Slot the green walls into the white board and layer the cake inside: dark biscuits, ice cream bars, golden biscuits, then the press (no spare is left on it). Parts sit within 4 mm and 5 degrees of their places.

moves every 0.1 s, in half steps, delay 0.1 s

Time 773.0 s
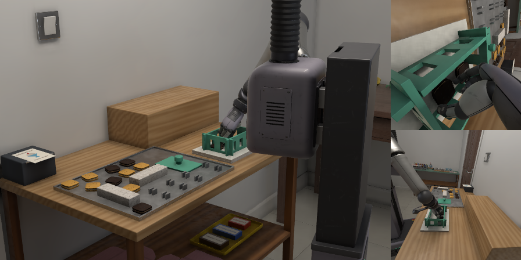C517 R525643695478586546439525425031t512510604i512569605m505537562r492534555e571540655

R499498499
hold
R499498499501500499500t500504500i500496500
R503498503506500494500t500505500i500495500
R507498507512500489500i500495500
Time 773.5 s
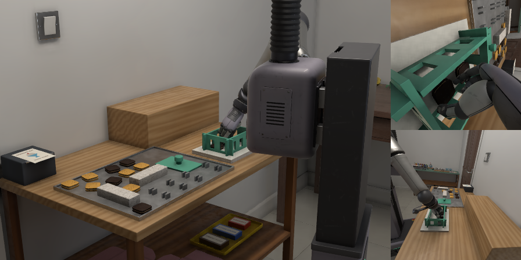C517 R525643695479585547439526425028t512511604i512567605m505537562r492534555e571540655

R510498510516500488500t500504500i500495500
R511500512516500488500t500504500i500495500
R511498512t500504500i500495500
R511498512t500501500i500499500
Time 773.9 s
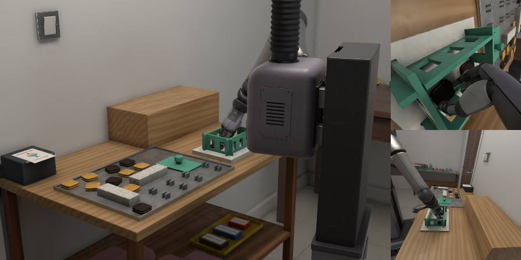C517 R527643697484583554441535427020t512516605i512561605m505537562r492534555e570538654

Rt501504499i501495499
Rt500502500i500499500
Rt500503500i500496500
Rt500506499i500493499m500500498r500500498
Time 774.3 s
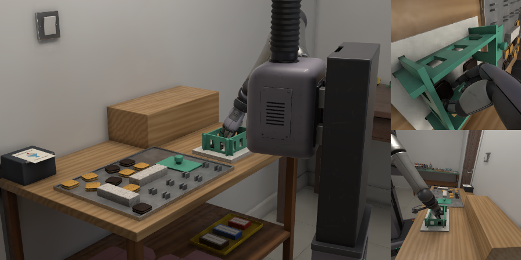C517 R528643699485582555442537428016t513519604i513559605m505537562r492534555e569538654

Rt500500501i500501500m500500501r500499500
Rt500499500m500500501
Rr500500501
hold
